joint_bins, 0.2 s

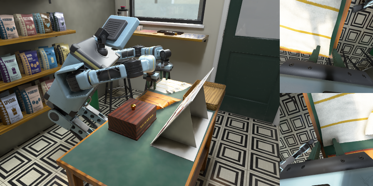R joints 142 -2 -102 85 -77 70 18, 481 125 14, 7 16 -98, 93 -37 1, 40. L joints 126 54 -84 94 90 -96 -72, 562 332 13, 0 0 -100, -93 38 0, 40. Torso joints 250. Base. Camera 609 -1182 606, -15 89 -44, 99 17 1

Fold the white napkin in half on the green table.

128 127 128 127 128 128 128 0 128 128 128 129 128 128 129 4 128 128 128 128
